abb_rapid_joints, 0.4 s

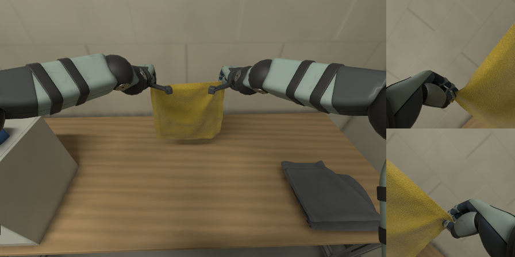R joints 132 14 39 79 26 10 -20, 715 -103 433, 46 11 -88, 89 3 46, 0, tips 15 38 101, 19 50 105, 4 49 105, -11 44 102. L joints 131 19 49 81 40 17 -25, 707 142 441, 48 1 -88, -88 -3 -48, 0, tips 10 -42 101, 19 -45 105, 1 -47 106, -11 -40 103. Torso joints 828. Base. Head 0 43. Camera 139 0 766, 73 0 -69, 0 -100 0
T_ROB_R: MoveAbsJ [132.2,13.5,39.2,78.8,25.8,10.4,-19.7], vmax, fine, tool0;
T_ROB_R: g_MoveTo 0.0;
T_ROB_R: Set_thumb [15.5,37.7,101.3];
T_ROB_R: Set_index [19.0,49.7,104.7];
T_ROB_R: Set_middle [3.6,49.4,105.1];
T_ROB_R: Set_ring [-10.5,44.2,102.3];
T_ROB_L: MoveAbsJ [130.5,18.8,48.8,80.7,39.7,17.4,-25.3], vmax, fine, tool0;
T_ROB_L: g_MoveTo 0.0;
T_ROB_L: Set_thumb [10.0,-41.7,100.6];
T_ROB_L: Set_index [18.5,-45.4,104.9];
T_ROB_L: Set_middle [1.0,-46.9,105.5];
T_ROB_L: Set_ring [-10.5,-40.2,102.5];
Set_torso [828.2];
Set_base [0.0,0.0,0.0];
Set_head [0.1,43.1];

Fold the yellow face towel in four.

T_ROB_R: MoveAbsJ [131.6,14.1,40.7,78.3,26.7,10.4,-20.8], vmax, fine, tool0;
T_ROB_R: Set_thumb [17.3,64.4,84.3];
T_ROB_R: Set_index [16.7,29.6,95.4];
T_ROB_R: Set_middle [4.0,39.2,99.5];
T_ROB_R: Set_ring [-10.5,44.1,102.3];
T_ROB_L: MoveAbsJ [130.4,19.0,49.4,80.6,40.1,17.4,-25.7], vmax, fine, tool0;
T_ROB_L: Set_thumb [17.5,-66.9,83.8];
T_ROB_L: Set_index [15.7,-25.7,94.2];
T_ROB_L: Set_middle [4.1,-34.4,98.9];
Set_torso [822.7];
Set_base [0.1,0.0,0.0];
